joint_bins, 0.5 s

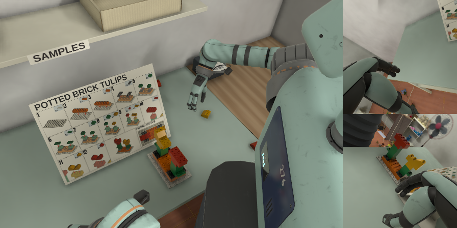R joints -28 54 18 96 126 -92 -52, 207 -473 880, -10 8 -99, 51 86 2, 45, tips 13 11 104, 20 68 105, 6 68 105. L joints 71 57 -74 136 78 -108 130, 386 122 1053, 0 0 -100, -100 0 0, 81, tips 13 10 103, 18 -89 104, 3 -90 105. Torso joints 349. Base. Camera 226 253 1630, 7 -66 -75, -99 -16 4

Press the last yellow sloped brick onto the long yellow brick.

138 108 133 67 122 108 42 143 128 128 128 128 128 128 128 128 128 128 128 128 128 128 128 128 255 128 128 128 128 128 128 128 128 128 128 128 128 128
